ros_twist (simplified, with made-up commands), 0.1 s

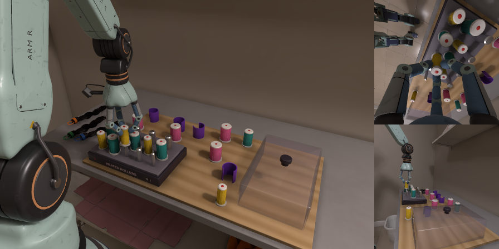R 345 49 160, 0 0 -100, 97 -24 0, 19, tips 0 -17 146, 15 9 146, -16 9 146. Base. Camera -234 -344 578, 81 27 -51, 32 -95 0

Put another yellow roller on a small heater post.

twist: {linear: {x: 0.001, y: 0.008, z: -0.070}, angular: {x: 0.00, y: 0.00, z: 0.00}}
gripper: {position: 0.004}
thumb: {thumb_x: 0.000, thumb_y: 0.000, thumb_z: 0.000}
index: {index_x: 0.000, index_y: 0.000, index_z: 0.000}
middle: {middle_x: 0.000, middle_y: 0.000, middle_z: 0.000}
cmd_vel: {linear: {x: 0.000, y: 0.000}, angular: {z: 0.00}}
